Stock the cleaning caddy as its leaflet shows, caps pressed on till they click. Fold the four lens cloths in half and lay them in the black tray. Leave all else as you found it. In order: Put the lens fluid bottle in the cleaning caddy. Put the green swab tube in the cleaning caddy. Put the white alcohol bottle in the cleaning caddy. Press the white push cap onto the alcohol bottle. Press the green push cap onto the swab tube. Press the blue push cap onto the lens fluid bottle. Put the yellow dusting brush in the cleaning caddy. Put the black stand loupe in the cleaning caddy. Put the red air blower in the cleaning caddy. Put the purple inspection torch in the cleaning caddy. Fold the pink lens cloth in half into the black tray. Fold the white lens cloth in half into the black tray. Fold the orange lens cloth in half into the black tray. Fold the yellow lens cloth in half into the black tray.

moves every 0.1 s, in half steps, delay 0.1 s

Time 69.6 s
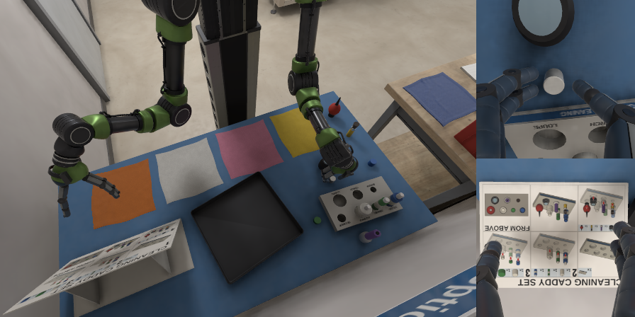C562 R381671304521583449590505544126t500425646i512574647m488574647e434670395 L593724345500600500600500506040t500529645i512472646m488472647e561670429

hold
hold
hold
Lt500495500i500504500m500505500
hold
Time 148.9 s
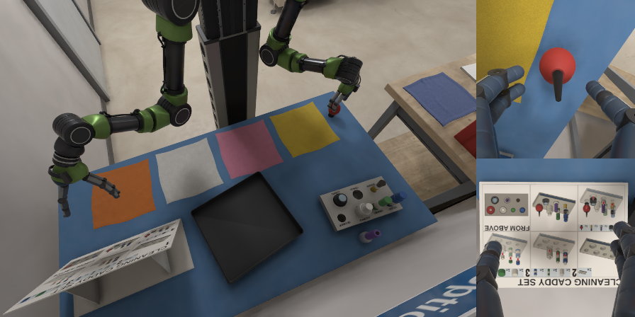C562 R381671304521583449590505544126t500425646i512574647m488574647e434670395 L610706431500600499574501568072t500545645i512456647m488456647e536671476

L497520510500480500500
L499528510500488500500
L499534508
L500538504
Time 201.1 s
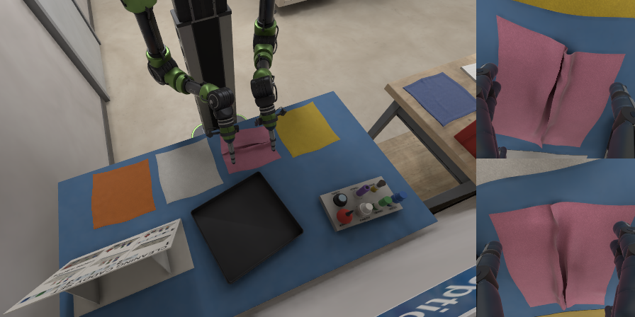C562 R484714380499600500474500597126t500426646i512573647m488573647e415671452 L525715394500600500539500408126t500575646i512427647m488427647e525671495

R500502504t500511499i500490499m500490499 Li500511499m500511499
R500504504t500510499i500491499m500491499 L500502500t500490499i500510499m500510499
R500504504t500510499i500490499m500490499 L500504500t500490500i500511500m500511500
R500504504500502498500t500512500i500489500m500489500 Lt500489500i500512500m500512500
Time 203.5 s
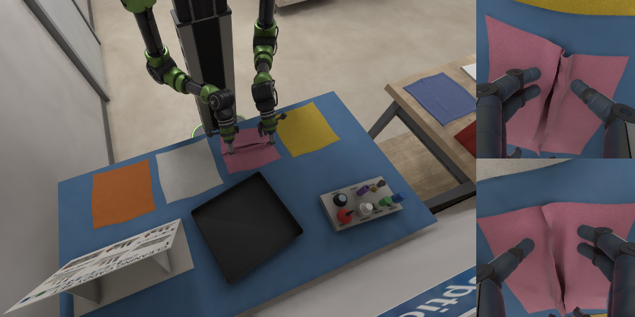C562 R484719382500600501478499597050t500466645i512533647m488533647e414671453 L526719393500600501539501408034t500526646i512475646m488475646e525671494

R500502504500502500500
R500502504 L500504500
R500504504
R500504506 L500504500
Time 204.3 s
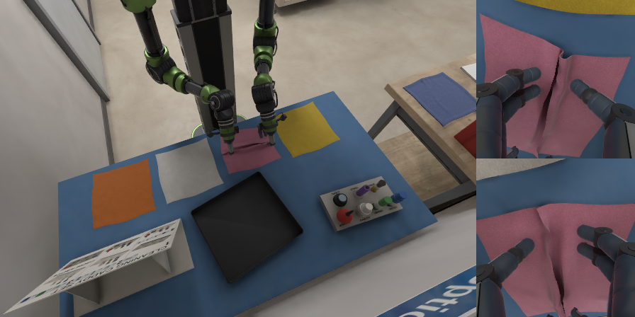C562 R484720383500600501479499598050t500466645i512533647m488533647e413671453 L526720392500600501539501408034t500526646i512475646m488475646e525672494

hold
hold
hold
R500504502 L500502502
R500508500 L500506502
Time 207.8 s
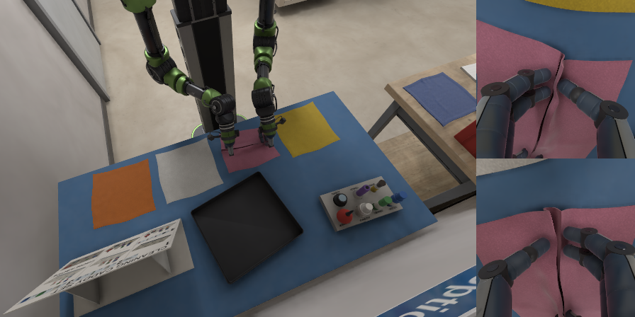C562 R484726383500600501480499598014t500485644i512517646m488515645e413671453 L526726392500600501539501408005t500511644i512487646m488489646e525672494

hold
Lt500499500
Ri500499500 Li500503500
hold
Lt500499500i500503499
Li500503499m500502500
Rt500502500i500498500m500499500 Lt500497499i500504498m500502499
Rt500503499m500498500 Li500504499m500503499
R498500504 Lt500497499
R498498504t500503499i500498499m500498500 L500498502
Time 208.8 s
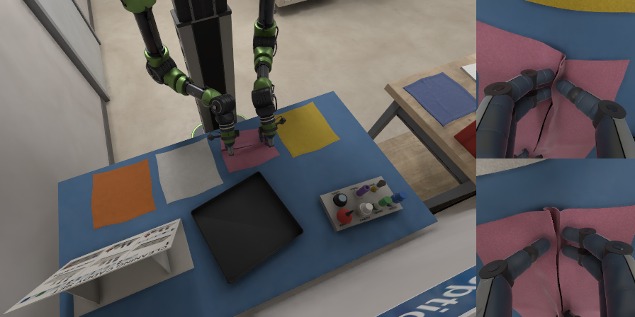C562 R484726383500600501480499598012t500486644i512516646m488514645e413671453 L526726392500600501539501408002t500509644i512490645m488490645e525672494

Ri500498499 L500496502i500503499m500503499
Rt500502500 Lt500498499
Ri500498500m500499500
hold
Rt500501500m500499500
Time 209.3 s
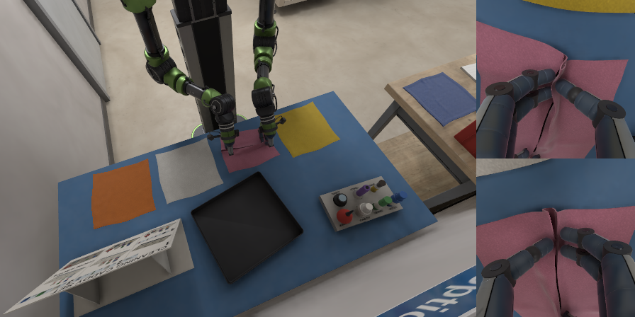C562 R484726383500600501480499598005t500490643i512512645m488511645e413671453 L526726392500600501539501408000t500508643i512491645m488491645e525672494

Rt500502500i500499500m500498500
Ri500499500
Ri500498500
Rt500501500m500498500
Rt500503499i500497499m500497499 Lt500496499i500503499m500503499
R500498502t500504499i500497499m500497499
Ri500497499m500497499
Li500504499m500504499
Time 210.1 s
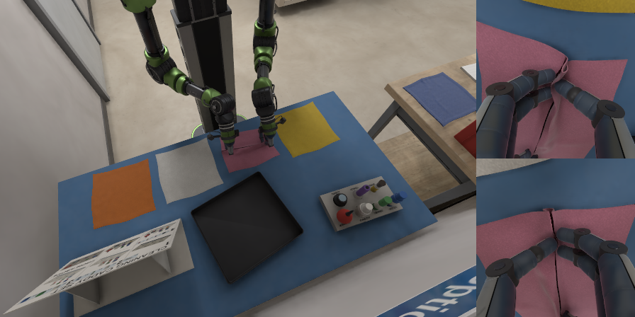C562 R484726383500600501480499598000t500494642i512509644m488508645e413671453 L526726392500600501539501408000t500507644i512491645m488491645e525672494

R500498502i500498500 Lt500496498
R500496502t500502500m500498500 L500496502
hold
R498494502i500498499m500497499 L500494502
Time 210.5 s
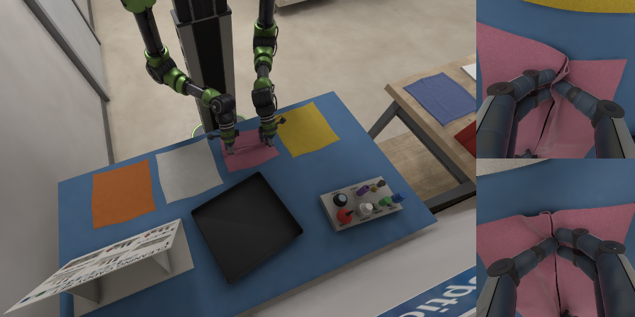C562 R484725383500600501480499598000t500494643i512508645m488508645e413671453 L526725392500600501539501408000t500507643i512492645m488492646e525672494

R498492502t500503499 L498492502
R498490502i500497500m500496499 L498490502
R500488502 L498488502
R500488500 L500486502
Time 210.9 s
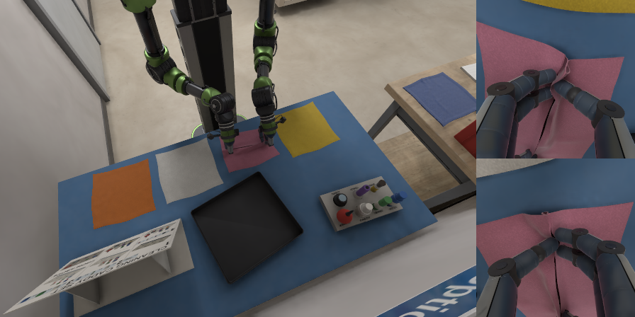C562 R484724383500600501480499598000t500494643i512507645m488507645e413671453 L526724392500600501539501408000t500507643i512492645m488492646e525672494

R500488500t500504499 L500488500
Ri500497499m500496499
L500496502
hold
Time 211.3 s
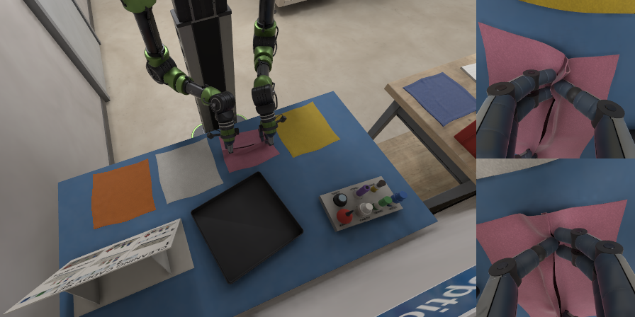C562 R484723383500600501480499598000t500494644i512507645m488507646e413671453 L526723392500600501539501408000t500507643i512492645m488492646e525672494

Rt500505498m500495498
Ri500496499
hold
R500504502 L500504500
R500508502 L500508500
R500512502 L500512502
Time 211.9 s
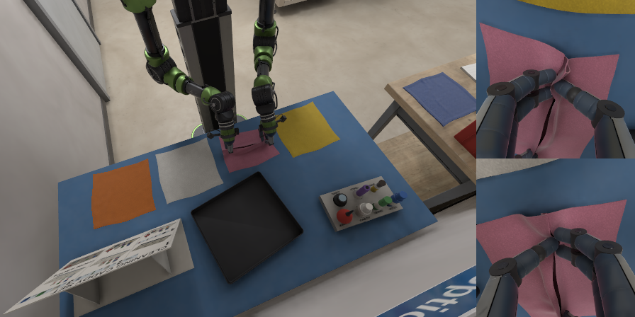C562 R484723383500600501480499598000t500495644i512507646m488507646e413671453 L526723392500600501539501408000t500507643i512492645m488492646e525672494

R500512502 L500514502
R500512502 L500512502
R498512502 L498510502
R498508502 L498508502
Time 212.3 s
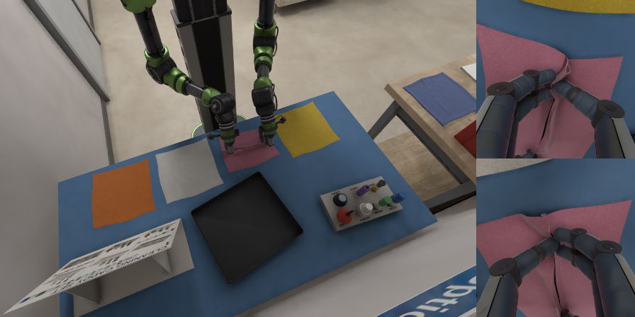C562 R484725383500600501480499598000t500495644i512507646m488507646e413671453 L526725392500600501539501408000t500507643i512492645m488492646e525672494

R498506502
L500504502
hold
hold
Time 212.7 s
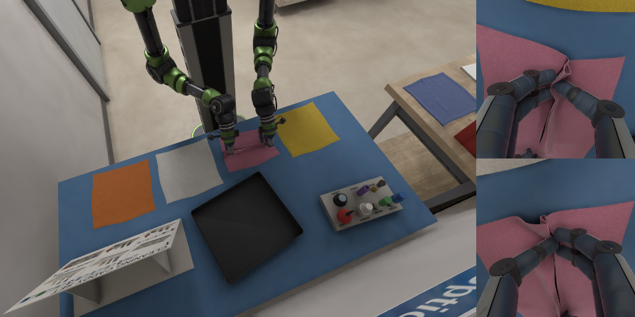C562 R484726383500600501480499598000t500495644i512507646m488507646e413671453 L526726392500600501539501408000t500507643i512492645m488492645e525671494

Rt500502499i500499499m500498499 Lt500499499i500501499m500501499
Rt500490501i500510501m500509501 Lt500510502i500490501m500491501
Rt500476502i500522501m500522501 Lt500522503i500479502m500479502
Rt500472502i500525501m500525501 Lt500525502i500476502m500476501
Rt500473502i500524501m500524501 Lt500523501i500481501m500478501
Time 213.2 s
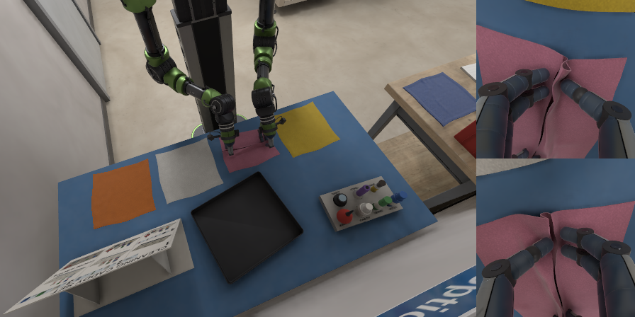C562 R484726383500600501480499598025t500480644i512522646m488522646e413671453 L526726392500600501539501408028t500522645i512476647m488478647e525671494

Rt500478501i500518500m500518500 Lt500518500i500486500m500484500
Rt500484500i500514500m500514500 Lt500513500i500490500m500489500
Rt500488500m500512500
Rt500483499i500515499m500518499 Lt500507500i500485499m500486499
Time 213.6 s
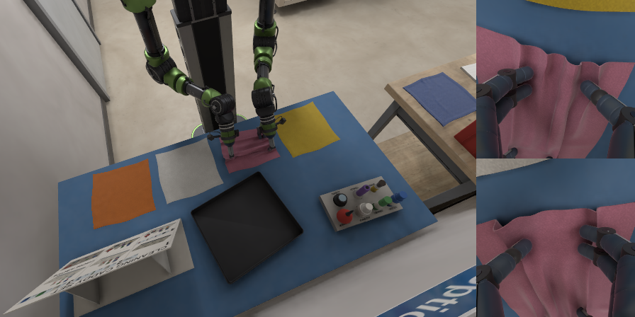C562 R484726383500600501480499598055t500463645i512536646m488534646e413671453 L526726392500600501539501408059t500540645i512465646m488463646e525672494

Rt500473498i500525498m500528498 Lt500511500i500475498m500477498
Rt500462495i500536496m500539496 Lt500517500i500466496m500468496
Rt500465494i500533495m500536495 Lt500518500i500482499m500485499
Rt500476494i500512499m500508500 Lt500515499i500497501m500498501
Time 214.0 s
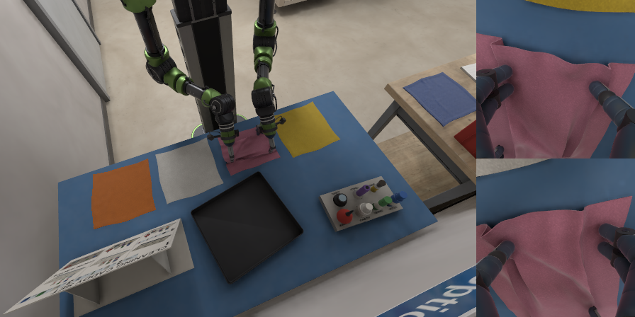C562 R484726383500600501480499598122t500430642i512568643m488569643e413671453 L526726392500600501539501408102t500555646i512436644m488436644e525672494

Rt500499501i500493503m500491503 Lt500511499i500506502m500506502
Rt500514505i500486504m500486504
Rt500518506
Rt500512504i500493502m500493502 Lt500501500i500503501m500503501
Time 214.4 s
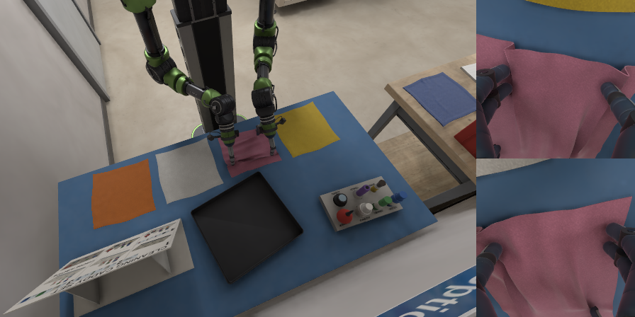C562 R484726383500600501480499598112t500433644i512562646m488562646e413671453 L526726392500600501539501408106t500564645i512441646m488441646e525671494

Rt500520503i500485502m500484502 Lt500493501i500505501m500505501
Rt500529502i500478502m500477502 Lt500487502i500509501m500509501
Rt500525501m500480501 Lt500484502i500511501m500511501
Rt500514499i500487499m500486499 Lt500489501
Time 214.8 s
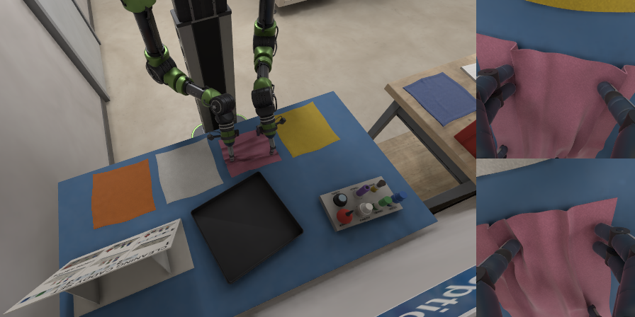C562 R484726383500600501480499598073t500457647i512547648m488546648e413671453 L526726392500600501539501408090t500555646i512448647m488448647e525671494

Rt500507498i500489498m500489498 Li500505500m500505500
Rt500505498i500489498m500490498
Rm500492499 Lt500498500
Rt500503500i500494500m500494500
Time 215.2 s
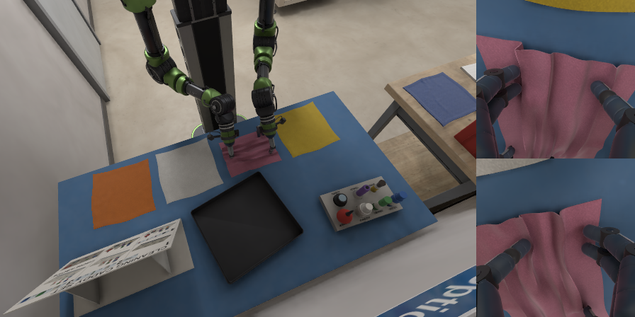C562 R484726383500600501480499598057t500463645i512538646m488536646e413671453 L526726392500600501539501408082t500551646i512451647m488452647e525672494

Lt500500499
Li500501500m500501500
R500502502498500500500t500501500i500498500m500498500 L500502502498502498500i500500499m500499500
R500502502494500500500t500500501i500500501m500500501 L500500502496502498500t500501500i500498500m500498500
R500500502490500497500t500499501m500502501 L500498504490500495500i500498500m500497500
R498498504486500495500t500499500 L500498506486500495500i500498500
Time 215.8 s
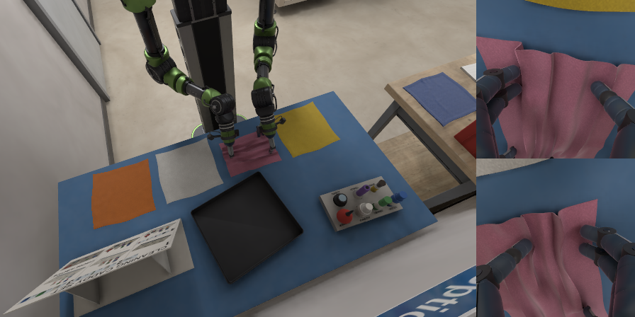C562 R484726383500600500480500598056t500463646i512536646m488535646e412671454 L526726392500600500538499408083t500552646i512451647m488451647e525671495

R498498506481500492500 L497496508481500492500m500497500
R498498506479500490500 L497496508479502490500
R498500506479500490500 L497496508479502490500i500498500m500497500
R498500504481500492500m500502500 L498498506481500492500
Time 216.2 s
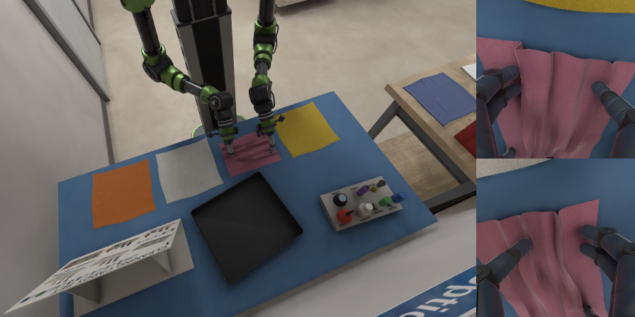C562 R484725383503600491480509597057t500463645i512537647m488536647e409670456 L526725392504599491538490408085t500552646i512450647m488451647e526671499

R500502504484500495500 L500500506484500495500m500496500
R500502504488500495500 L500502506488500495500
R498504506m500502500 L497504508i500497500m500495500
R495504510494500498500 L497506512
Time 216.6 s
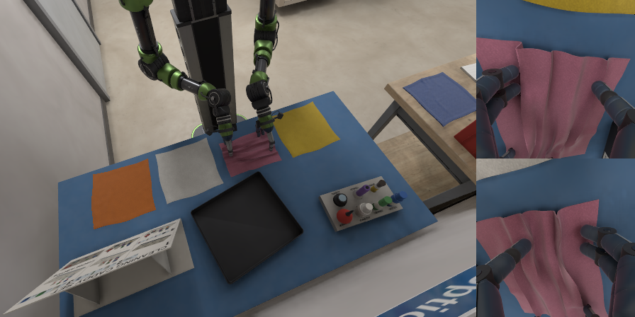C562 R484724384507598482480519596057t500463645i512536646m488536647e404669458 L526723393508598481538480410085t500552646i512450646m488450647e527670504

R495506516 L495506516
R492506521i500502500 L494506520i500496500
R490504523 L492506523m500492499
R488504525i500506501m500504501 L492506523i500494500m500491499
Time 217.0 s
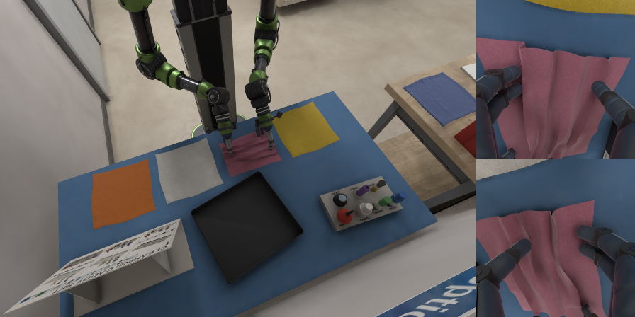C562 R483724386508598480480521596053t500463645i512532646m488534646e401668458 L525723394508598480537479410083t500552646i512452647m488453647e528670506

R488504525i500508501m500506501 L492506525i500493500m500490499
R488504525i500508501 L492506523i500492500
R490504525i500509501m500506501 L492506523i500491500m500491500
R490504523i500510501m500507501 L492506523
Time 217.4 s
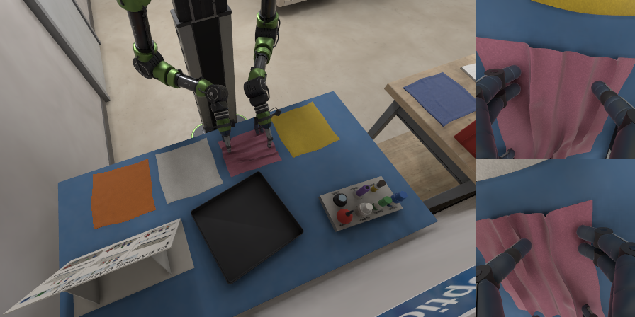C562 R482724390508598480481521596054t500463645i512533646m488534646e398668459 L524723397508598480537479410084t500552646i512452647m488450646e529669509

R490504523 L492506523i500491500
R490504525i500510502m500508501 L492506523i500491500m500492500
R488504525i500510502 L492506523i500490499
R488506525i500510502 L492506523m500492499
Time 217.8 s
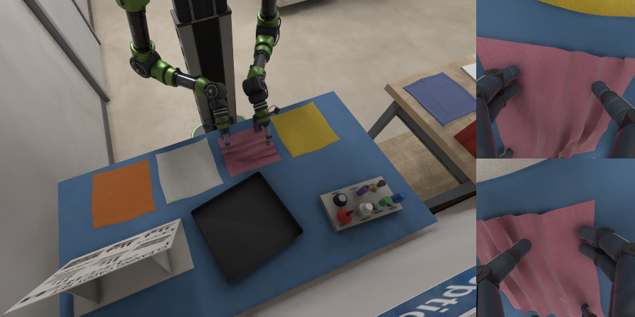C562 R481724393508598480480521596055t500463645i512534646m488536647e395667459 L523723400508598480537479410085t500552646i512450647m488449647e530668511

R488506525i500511501m500507501 L492508525
R488506525 L492508525i500492499
R488506525i500512501 L492506525
R488506525i500512501 L494506524
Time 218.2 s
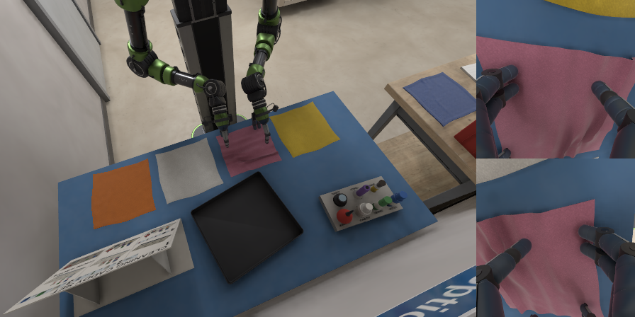C562 R479724396508598480480521596056t500463645i512535647m488537647e392666459 L521723403508598480537479410086t500552646i512449647m488449646e532668514

R490506525 L494506522
R490506523 L494506520
Ri500512500m500506500 L495506516m500494500
L497506512
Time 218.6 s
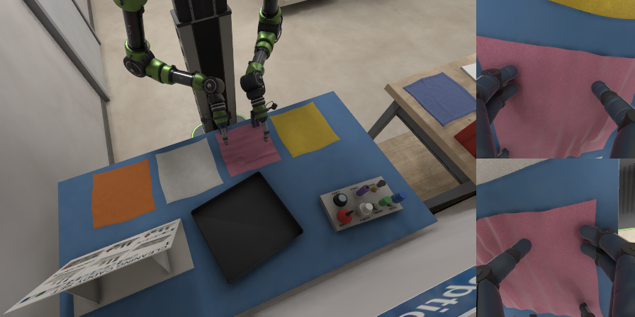C562 R478724400508598480480522596057t500463645i512536647m488537647e390665458 L520723406508598481537479410087t500552646i512448646m488448646e533667515

Ri500512500 Lm500495500
Lm500494500
Ri500511501
Rm500505500
R496504506t500508500i500495501m500493500 L500504506t500492500i500507500m500507500
R498500504t500511500i500489500m500488500 L500500504t500489500i500512500m500511500
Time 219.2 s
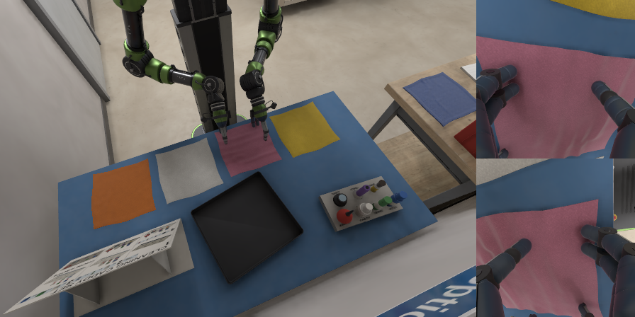C562 R478724400508598480480521596058t500463645i512537646m488538647e389665458 L520723406508598481537479410086t500552646i512448646m488449647e533667516

R498494502t500510500i500489500m500488500 L500496502t500489500i500512500m500512500
R500488498500500500500t500505500i500495500m500495500 L500490498t500488500i500512500m500512500
R500484496t500501500 L500486498t500488500i500512500m500512500
R502484494t500505499i500496499m500496499 L502486498t500488500i500512500m500512500
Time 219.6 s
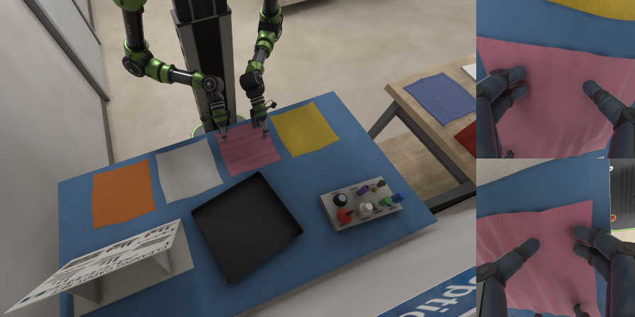C562 R478723400508598480481521596037t500473645i512528647m488527647e389665458 L520722406508598480537479410059t500538646i512461646m488462647e533667516

R503486490502500500500t500501500i500497500m500497500 L502488496t500495500i500512500m500511500
R505490486504498502500t500504499i500497499m500496499 L502490494t500494500i500505500m500505500
R506496480508498503500t500498500i500499500m500500501 L503492492504500502500i500504500m500504500
R508500477508498505500 L505496490506500502500t500493498i500503499m500504499
